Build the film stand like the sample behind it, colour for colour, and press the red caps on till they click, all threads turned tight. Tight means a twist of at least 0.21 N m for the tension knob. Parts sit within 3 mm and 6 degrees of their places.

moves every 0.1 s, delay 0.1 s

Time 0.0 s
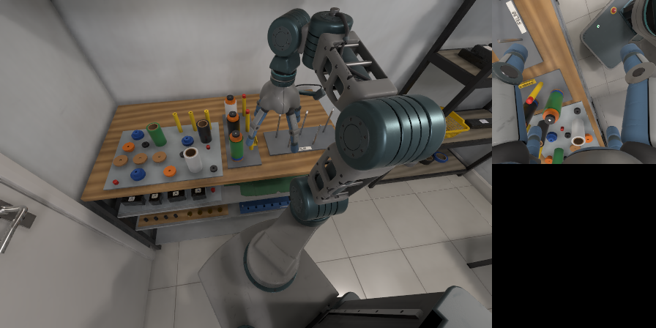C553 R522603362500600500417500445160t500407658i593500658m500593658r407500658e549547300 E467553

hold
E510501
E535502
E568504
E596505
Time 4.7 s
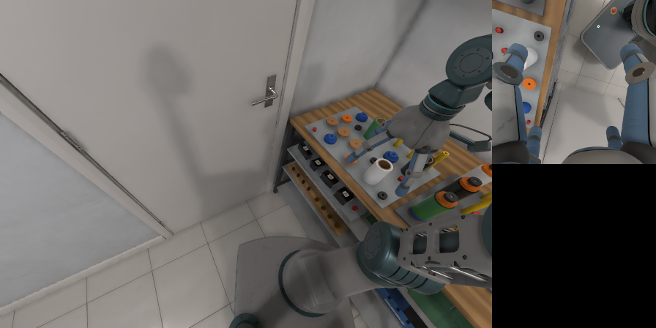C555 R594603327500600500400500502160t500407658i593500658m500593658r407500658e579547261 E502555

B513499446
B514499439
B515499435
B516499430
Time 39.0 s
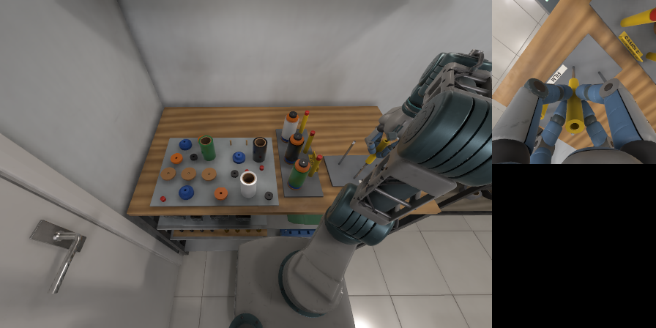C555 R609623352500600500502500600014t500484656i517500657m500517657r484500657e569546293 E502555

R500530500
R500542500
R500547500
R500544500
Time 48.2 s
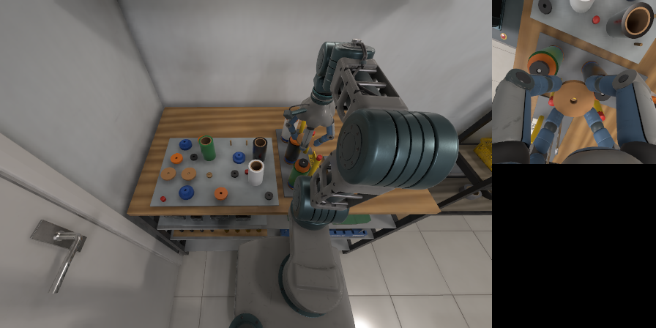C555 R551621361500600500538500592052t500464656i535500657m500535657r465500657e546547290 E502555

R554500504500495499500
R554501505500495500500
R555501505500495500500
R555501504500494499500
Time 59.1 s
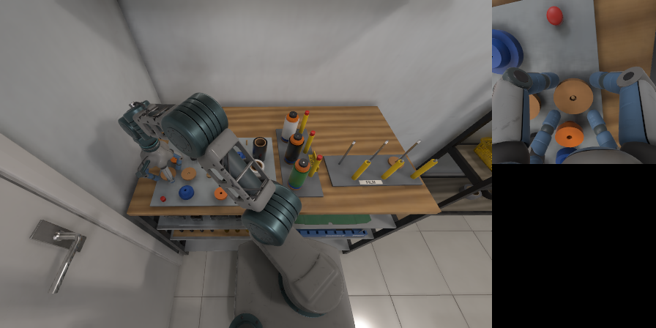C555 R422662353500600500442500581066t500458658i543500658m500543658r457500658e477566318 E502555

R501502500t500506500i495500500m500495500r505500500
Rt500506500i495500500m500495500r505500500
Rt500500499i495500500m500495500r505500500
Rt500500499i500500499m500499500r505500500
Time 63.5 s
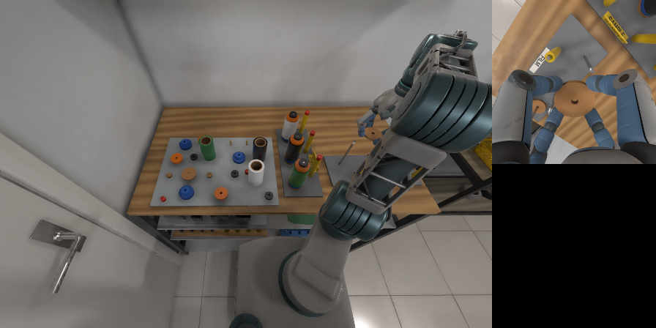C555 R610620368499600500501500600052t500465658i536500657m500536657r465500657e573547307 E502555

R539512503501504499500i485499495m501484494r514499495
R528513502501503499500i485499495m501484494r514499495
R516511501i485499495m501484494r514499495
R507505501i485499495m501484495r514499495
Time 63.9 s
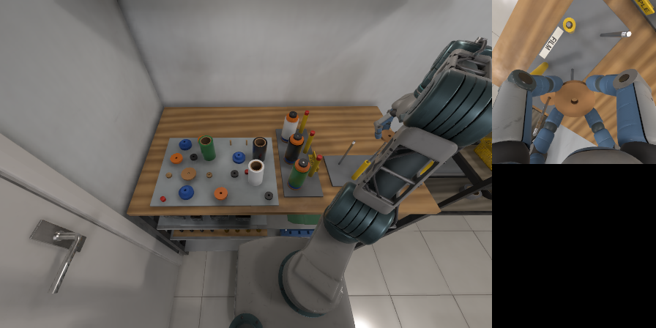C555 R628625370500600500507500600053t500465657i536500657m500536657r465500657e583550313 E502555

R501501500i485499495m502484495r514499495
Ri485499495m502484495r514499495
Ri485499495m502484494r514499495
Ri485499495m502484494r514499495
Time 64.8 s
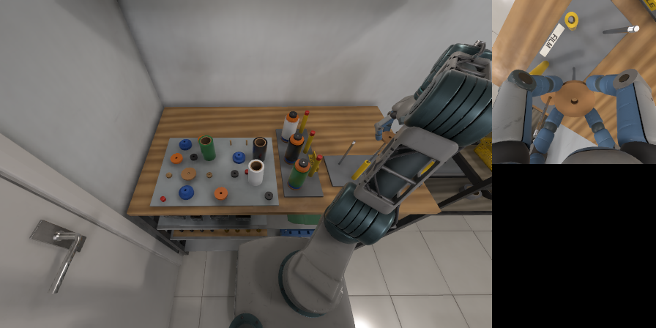C555 R629627370500600500507500600053t500465657i536500657m500536657r465500657e584551314 E502555

R500516500i485499495m502484494r514499495
R500521500i485499495m502484494r514499495
R500528500i485499495m502484495r514499495
R500534500i485499495m502484495r514499495
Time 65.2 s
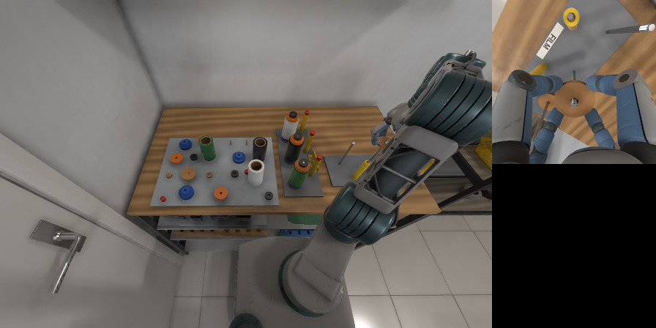C555 R629635370500600500507500600053t500465658i536500657m500536657r465500657e585551315 E502555

R500536500i485499495m502484495r515499495
R500534500i485499495m502484495r514499495
R500529500i485499495m502484495r514499495
R499522500i485499495m502484495r514499495
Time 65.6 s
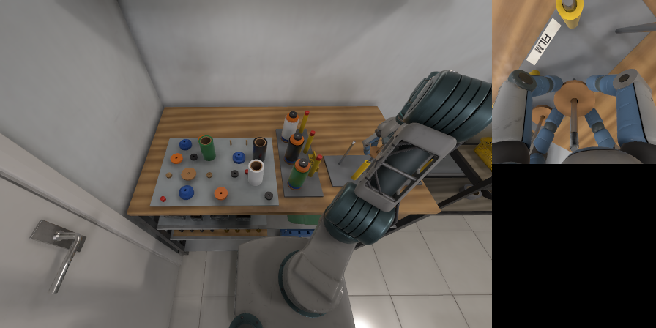C555 R629648370500600500507500600053t500465658i536500657m500536657r465500657e587553318 E502555

R499513500i485499495m502484494r514499495
R500505500i485499495m502484495r514499495
R500501500i485499495m502484495r514499495
Ri485499495m502484495r514499495
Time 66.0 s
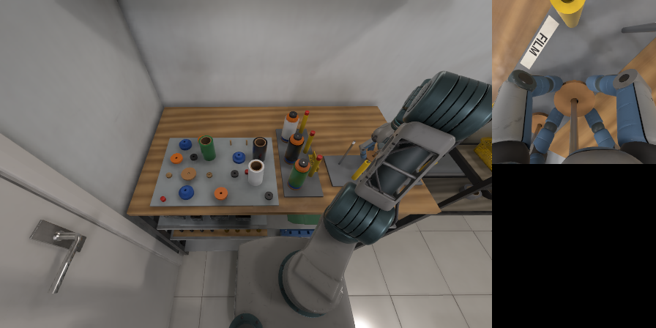C555 R629654370500600500507500600053t500465658i536500657m500536657r465500657e589555320 E502555

Ri485499495m502484495r514499495
Rt500508497i488499496m502488496r511499496
R500500500500501500500t500503499i496500499m501496499r504500499
R500500500500502500500t500499500i501500500m500501500r499500500
R500499500500502500500t500497500i503500500m500503500r497500500
R499497500t500495500i505500500m500505500r495500500
R498490500500499500500t500485500i515500500m500515500r485500500
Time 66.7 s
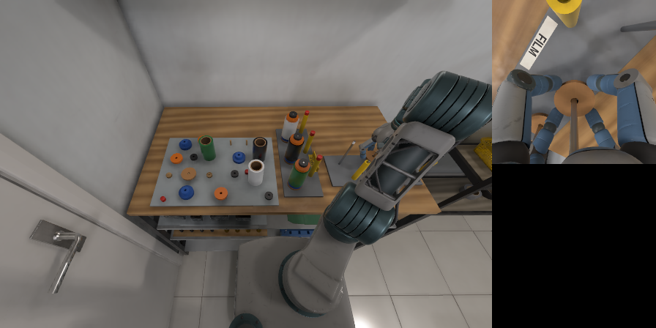C555 R629654370500600500509500600057t500463658i538500657m500538657r463500657e589555320 E502555

R497481500500498500500t500487500i511500500m500511500r488500500
R495469499t500491500
R492459499t500498500
R490450500
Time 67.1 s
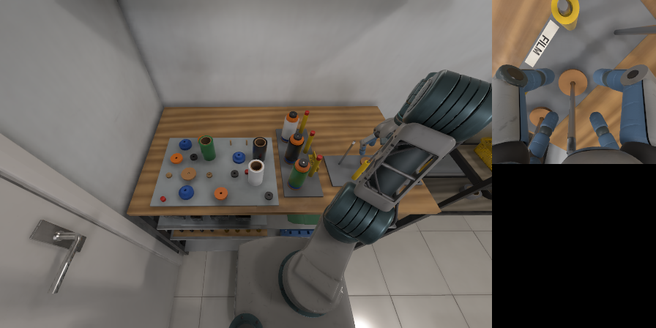C555 R627647369500600500508500600081t500450658i550500657m500550657r451500657e586553317 E502555

R488446499499501501500
R480449499499502501500
R470457498500502500500
R457473497500503500500
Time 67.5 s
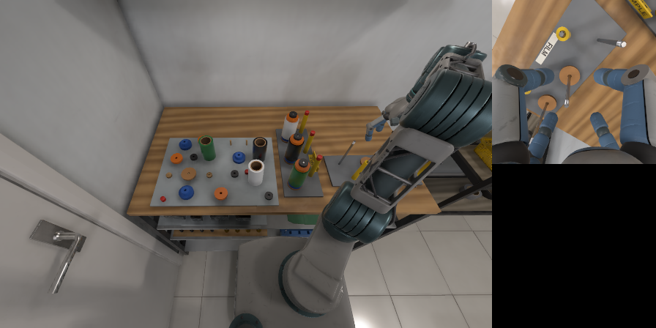C555 R622625369500600500509500600082t500450658i550500657m500550657r450500657e579549312 E502555

R448488496499503500500
R444498496499503501500
R443502496500504501500
R443503495500504501500
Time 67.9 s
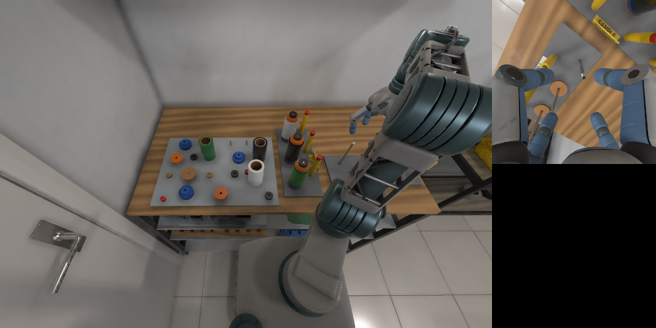C555 R604618368501600500513500599082t500450658i550500657m500550657r450500657e566546304 E502555

R443502496499504501500
R443502496499503500500
R443503496500503500500
R443503495500503501500
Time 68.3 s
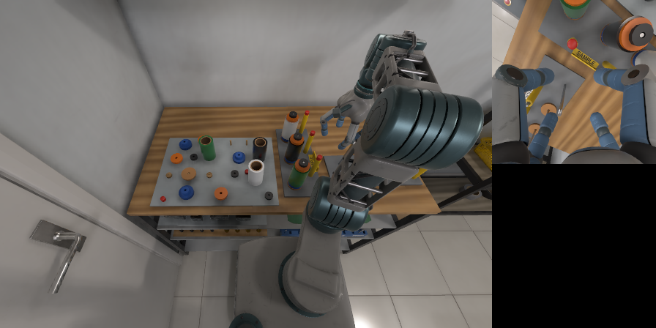C555 R577619365501600500519500598082t500450658i550500657m500550657r450500657e555546297 E502555

R443502496500504501500e485501489
R443502496500504501500e487501491
R443503496500503501500
R443505496499503501500
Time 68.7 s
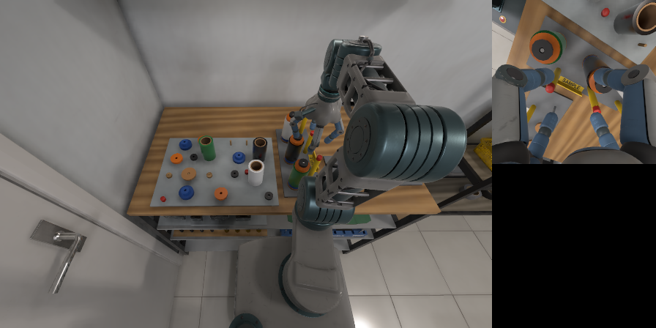C555 R556620363501600500524499597082t500450658i550500657m500550657r450500657e548547291 E502555

R443506496499503501500
R444508496500504501500
R444509495500504500500
R444510496500503500500
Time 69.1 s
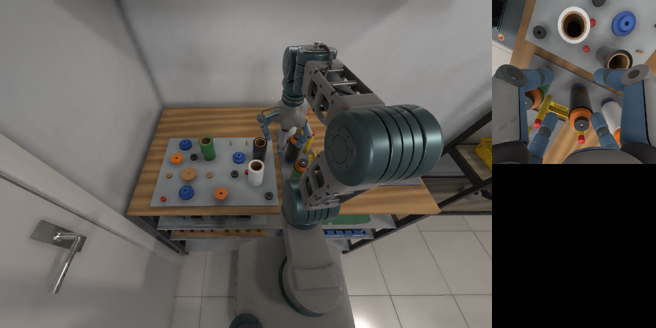C555 R529623361500600500530500595082t500450658i550500657m500550657r450500657e541547291 E502555

R444510496500503501500
R445510496501504501500
R445510495500504501500
R444510496500503501500
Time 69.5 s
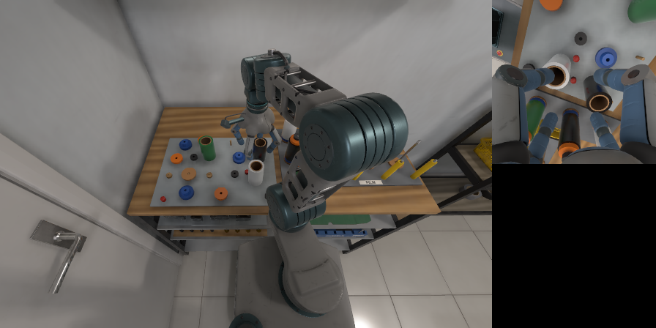C555 R505627359501600500535500594082t500450658i550500657m500550657r450500657e533546294 E502555

R444510496500503501500
R444510496500503501500
R444510496501503501500
R445511496501504501500
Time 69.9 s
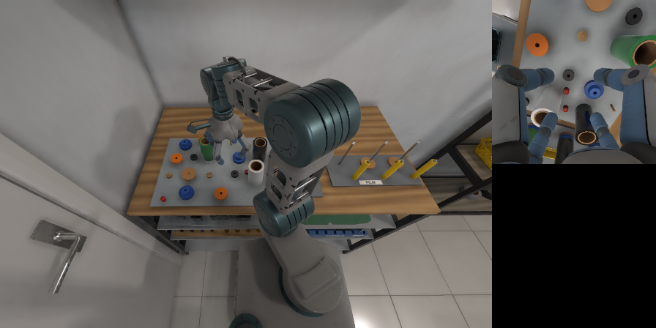C555 R482632357500600499540500592082t500450658i550500657m500550657r450500657e521546300 E502555

R445511496500504500500
R445514496500503500500
R448518496500503501500
R458526497
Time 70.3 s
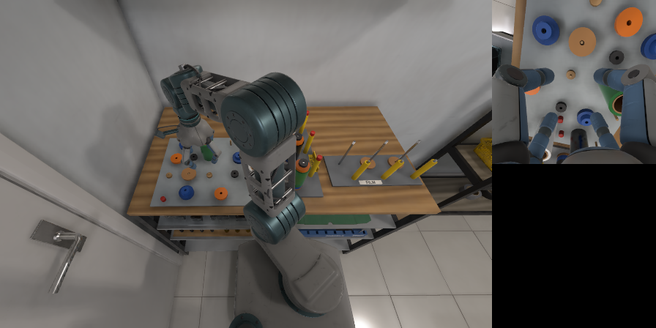C555 R458637355501600500545500589082t500450658i550500657m500550657r450500657e505548306 E502555

R470532498501502501500
R482531499
R490523500
R496513500
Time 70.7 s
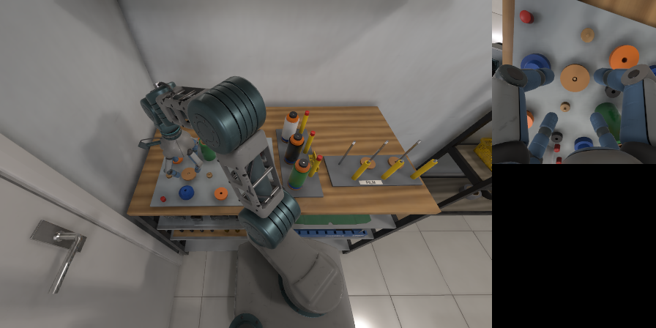C555 R445647353501600500547500588082t500450658i550500657m500550657r450500657e493553311 E502555

hold
R501500500
hold
hold
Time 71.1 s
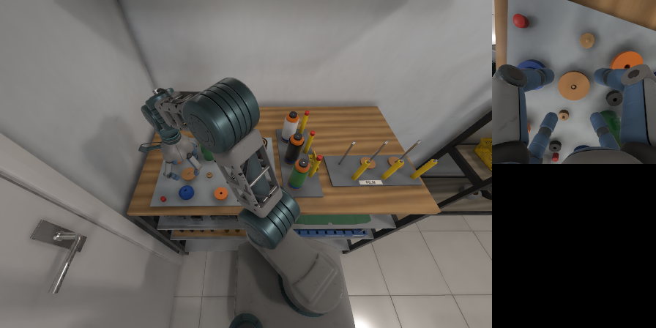C555 R443652353500600500547500588082t500450658i550500657m500550657r450500657e491554312 E502555

hold
R500511500t500505500i495500500m500495500r505500500
R500522500
R500525500t500506500i495500500m500495500r505500500
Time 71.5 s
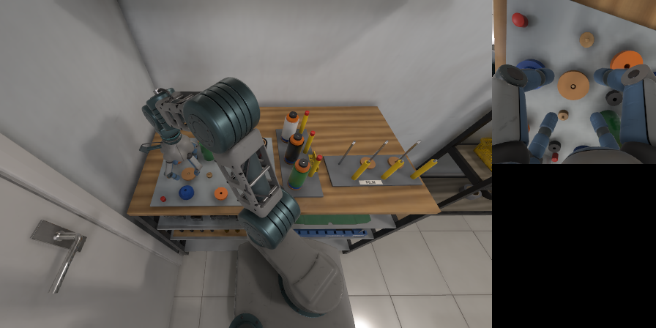C555 R443652354500600500547500588082t500450658i550500657m500550657r450500657e491554312 E502555

R500520500t500506500i495500500m500495500r505500500
R501514500t500506500i495500500m500495500r505500500
R501509500t500506500i495500500m500495500r505500500
R500505500t500506500i495500500m500495500r505500500
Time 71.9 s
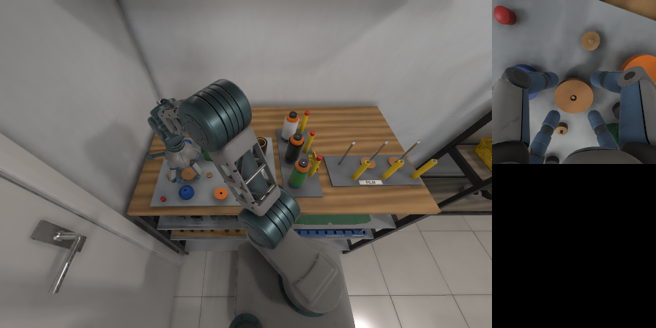C555 R443663354500600500547500588067t500458658i544500657m500544658r456500657e488556315 E502555

Rt500506500i495500500m500495500r505500500
Rt500506500i495500500m500495500r505500500
Rt500501500i495500500m500495500r505500500
Rt500500499i495500500m500500499r499500500
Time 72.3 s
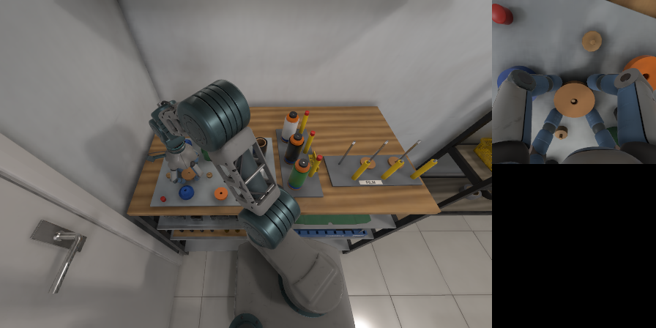C555 R443664353500600500547500588056t500464658i538500657m500539658r462500658e487557315 E502555

Rt500505498i497500499m500496499r504500499
Rt500509497i492500497m500490497r510500497
R501496500t500513496i487500495m500484495r517500495
R502489500i485500495m500483495r517500494
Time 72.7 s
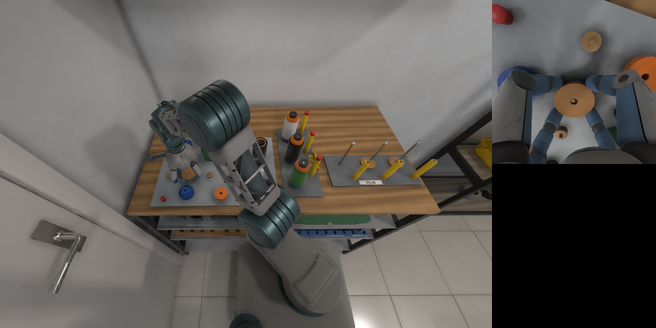C555 R443664353500600500547500588054t500465657i536500657m500538657r462500658e487557315 E502555

R504478501
R508466501
R516459501500499500500
R527456502499498500500
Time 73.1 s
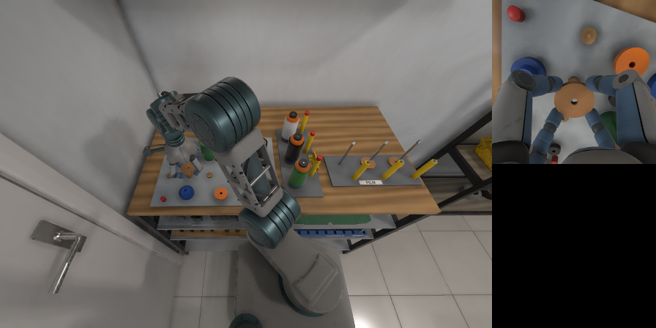C555 R445653354500600501547500588053t500465657i535500657m500538657r463500657e492554312 E502555

R538462504499497500500
R548472504500496499500
R554481504500496499500
R556485504499496499500
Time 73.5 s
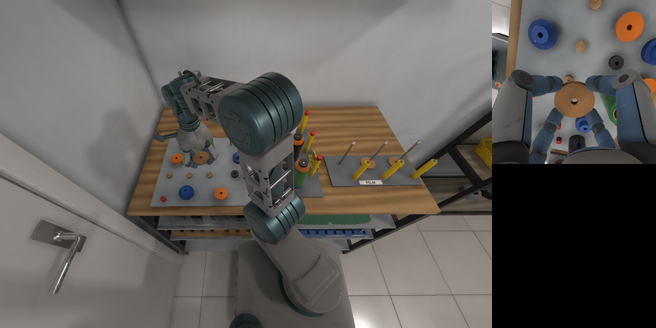C555 R462639355500600501543499590053t500465657i535500657m500537657r463500657e506548306 E502555

R557487505499496499500
R557488505499495499500
R556488505500495500500
R556487505500496500500
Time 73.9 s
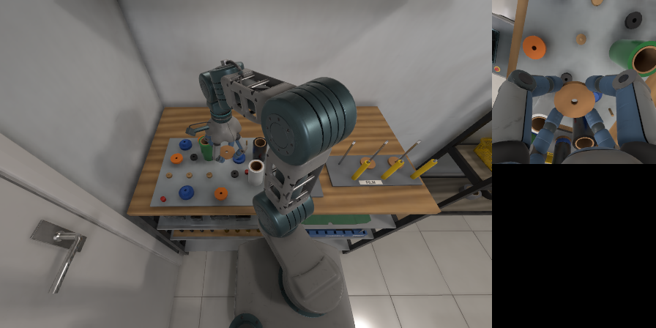C555 R486633358500600500537500593053t500465657i535500657m500537657r463500657e521546300 E502555

R557487505500496499500
R557488505499496499500
R556488505499496499500
R556487505500496499500
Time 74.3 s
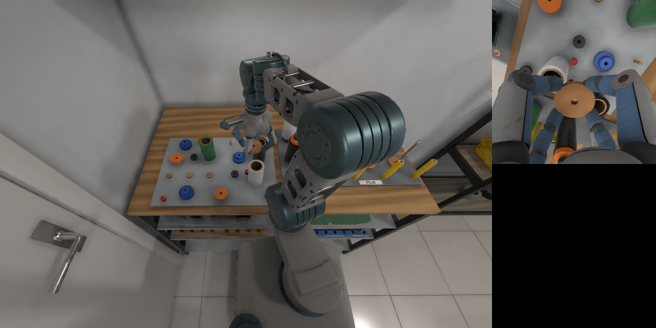C555 R510628360499600500531500595053t500465657i535500657m500537657r463500657e533546294 E502555

R556487505500496499500
R556488505500496499500
R556490506500495500500
R557492505500495500500
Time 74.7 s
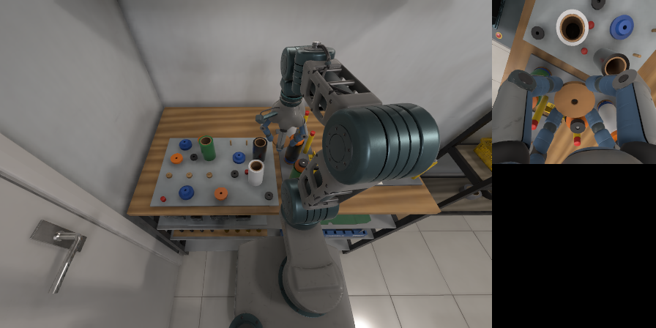C555 R533622362500600500525500597053t500465657i535500657m500537657r463500657e541547291 E502555

R558496505500496499500
R557499505500496499500
R557500505500496499500
R558501505500496499500
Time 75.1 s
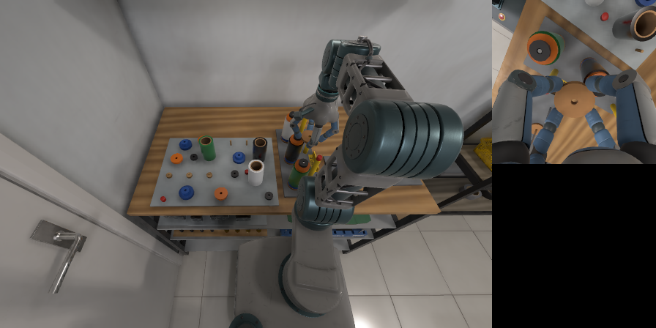C555 R555621364499600500519500598053t500465657i535500657m500537657r463500657e548546293 E502555

R558501505500496499500
R557501505500496499500
R554504505500496500500
R550508505500496500500
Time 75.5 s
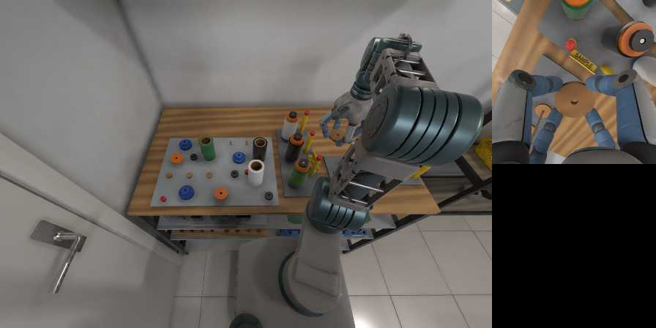C555 R582621367500600500512500599053t500465657i535500657m500537657r463500657e557546299 E502555

R541511504500497499500
R530511503501498499500
R517509502
R507504501
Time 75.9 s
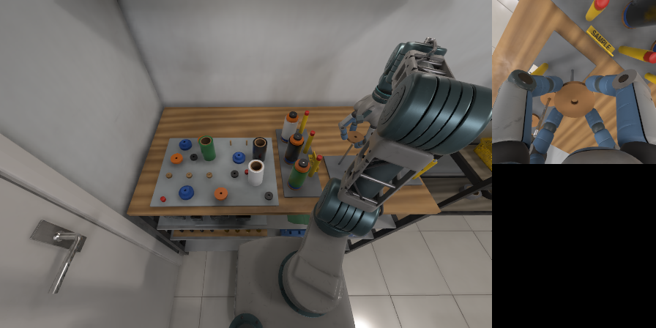C555 R597625368499600500508500600053t500465657i535500657m500537657r463500657e566546305 E502555

R501501500500500499500
hold
hold
R499502500t500511497m499484494
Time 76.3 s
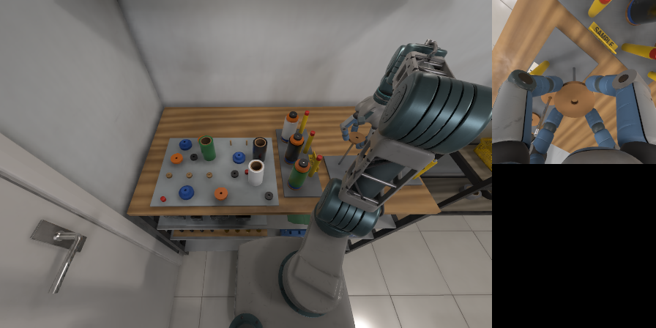C555 R599626369500600500508500600053t500465657i535500657m500537657r463500657e567546306 E502555

R499505499m499484494
R499509499m499484494
R500513499m499484495
R500519500
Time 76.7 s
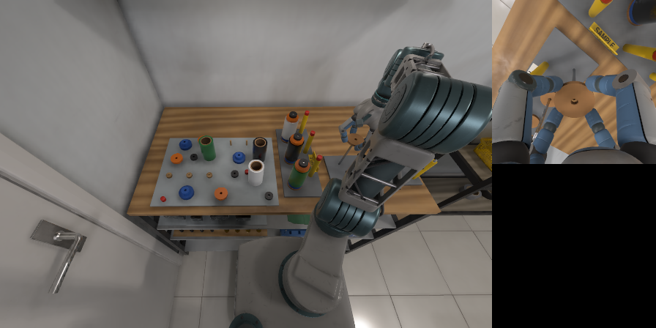C555 R598628368500600500508500600053t500465657i535500657m500537657r463500657e566546306 E502555

R500524500m499484495
R500531500m499484495
R500536500m499484495
R500536500m499484495
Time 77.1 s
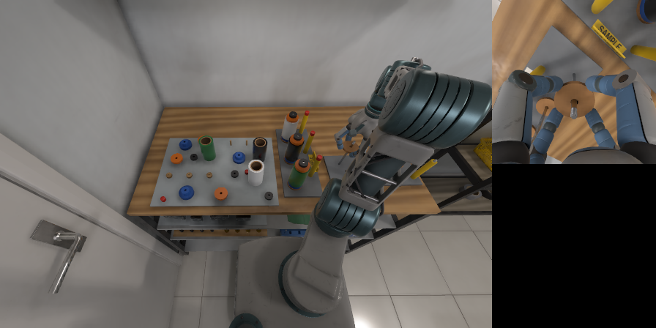C555 R598639368500600500508500600053t500465658i535500657m500537657r463500657e568547309 E502555

R500532499m499484495
R500525499m499484495
R500517500m499484495
R500509500m499484495
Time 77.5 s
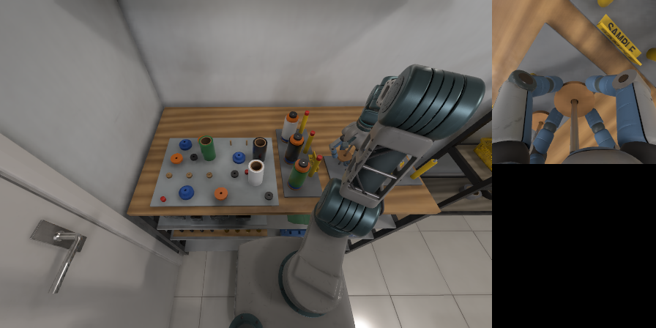C555 R598653368500600500508500600053t500465658i535500657m500537657r463500657e571548314 E502555

Rm498484495
Rm498484495
Rm498484495
Rm498484495
Rt500505499i493500498m499492498r508500498
R500500500500502500500t500499500i499500500m500501500r499500500
Rt500498500i502500500m500502500r498500500
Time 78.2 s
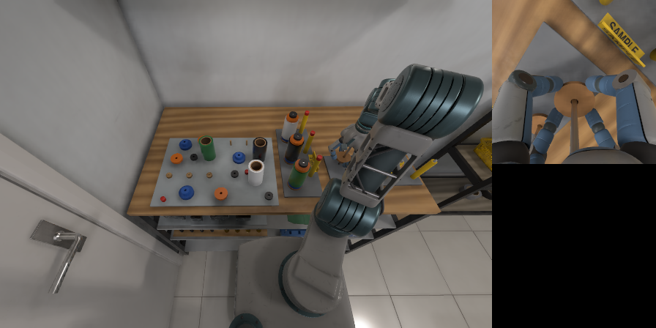C555 R598655368500600500508500600053t500465658i536500657m500538657r463500657e571549315 E502555

R500499500t500496500i504500500m500504500r496500500
R499494500t500489500i511500500m500510500r490500500
R497486500500499500500t500487500i512500500m500512500r489500500
R496475501t500491500i509500500m500507500r493500500
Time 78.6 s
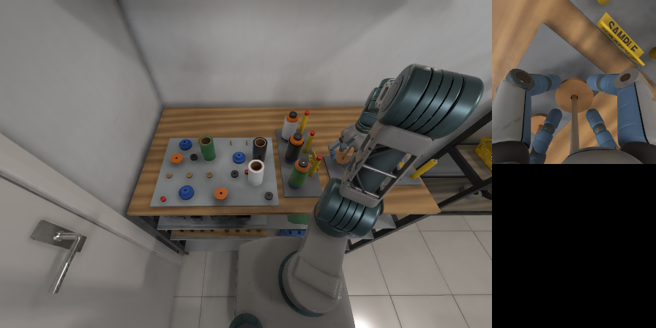C555 R598654368500600500509500600060t500462658i538500657m500541657r460500658e571549315 E502555

R494463501i504500500m500502500
R493454501
R491448501500501500500
R485448501500502500500
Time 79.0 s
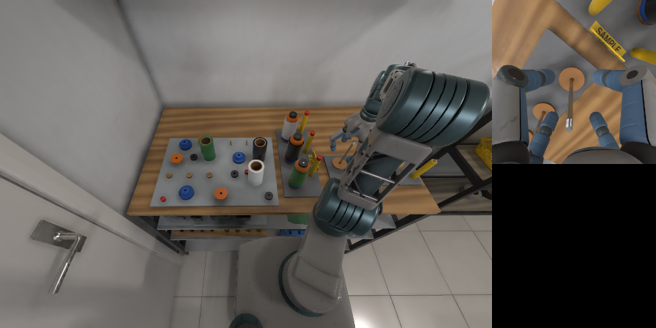C555 R596639369500600500509499600079t500451658i548500657m500549657r451500658e566547308 E502555

R477451501499504501500
R465464503499506501500
R454482504499507500500
R445495505499508500500
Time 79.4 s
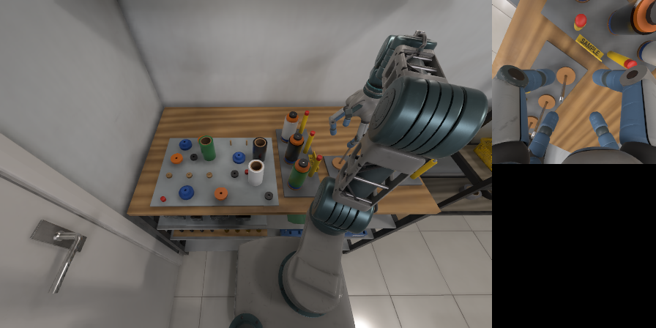C555 R587620369500600501514499599079t500451658i548500657m500549657r451500658e560546302 E502555

R442502505500509500500
R443504504500509501500
R444505504500509501500
R444505505500509501500
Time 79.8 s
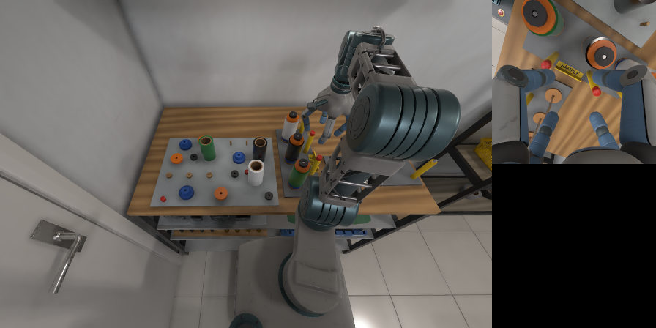C555 R563619371501600500527500596079t500451658i548500657m500549657r451500658e550546300 E502555

R443505504500508500500
R444506504500508500500
R444507504500509501500
R445509505500509501500
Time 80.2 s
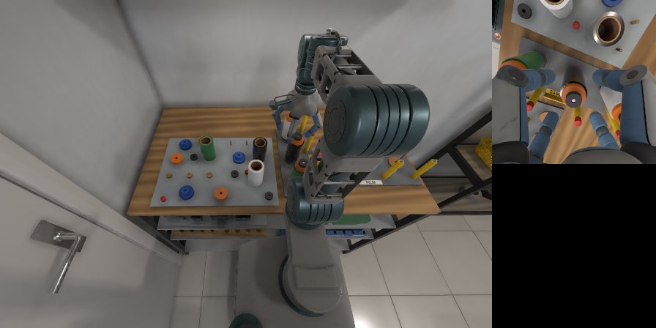C555 R539622372501600500539500592079t500451658i548500657m500549657r451500658e542546301 E502555

R445511505500508501500
R445513504500508501500
R445513504501508501500
R447517504501508500500
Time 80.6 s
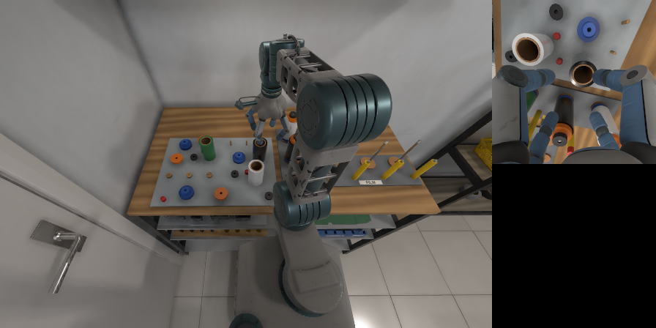C555 R516626374500600499550500586079t500451658i548500657m500549657r451500658e533546306 E502555

R451524504500508500500
R462532503500506501500
R477539502501504501500
R490538501
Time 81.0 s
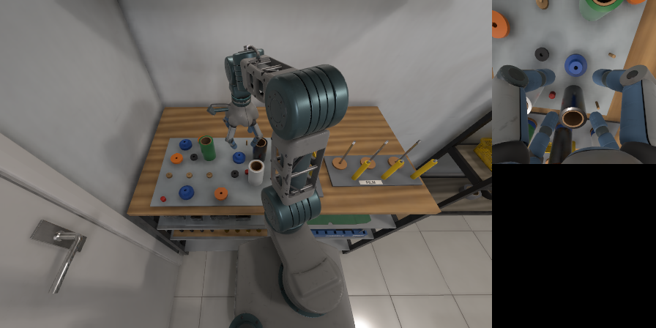C555 R496636375501600499559500580079t500451658i548500657m500549657r451500658e522547313 E502555

R498532500
R501520500
R501508500
hold
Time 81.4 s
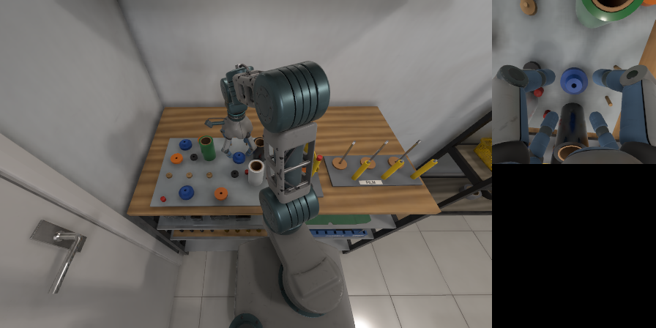C555 R493649375500600500561500579078t500451658i548500657m500549657r451500658e518549318 E502555

R501500500
hold
hold
hold
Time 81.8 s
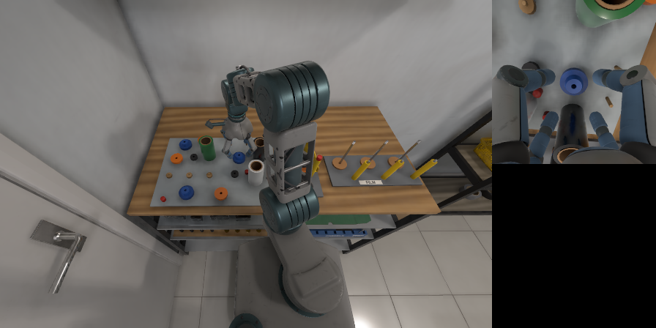C555 R493650375500600500561500579078t500451658i548500657m500549657r451500658e518549318 E502555

R500514500t500506500i495500500m500495500r505500500
R500527500
R500531500t500506500i495500500m500495500r505500500
R500526500t500506500i495500500m500495500r506500500
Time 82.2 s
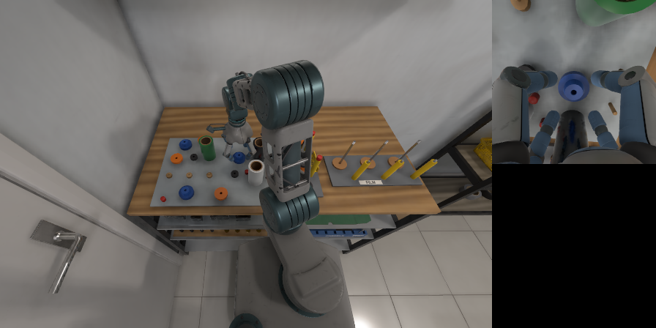C555 R493657376500600500561500579070t500456658i545500657m500545657r455500658e517550321 E502555

R500518500t500506500i495500500m500495500r506500500
R500512500t500506500i495500500m500495500r506500500
R500506499t500506500i495500500m500495500r506500500
R500502499t500506500i495500500m500495500r506500500
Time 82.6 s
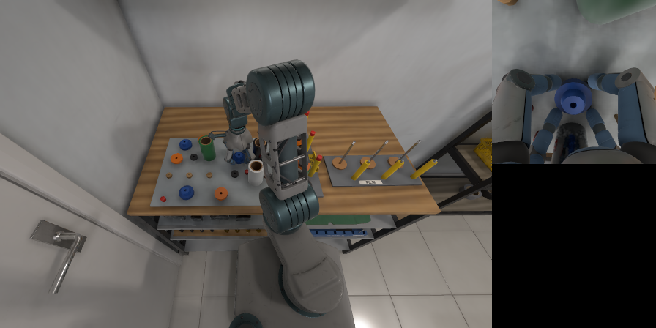C555 R493664376500600500561500579058t500463658i539500657m500540657r461500658e515552325 E502555

R500500500t500506500i495500500m500495500r506500500
Rt500501499i495500500m500500499r501500500
Rt500504499i496500499m500495499r505500499
Rt500509496i490500496m500488496r512500495
Rt500514495i483500493m500481493r519500492
R500496500t500514495i482500493m500480493r520500492
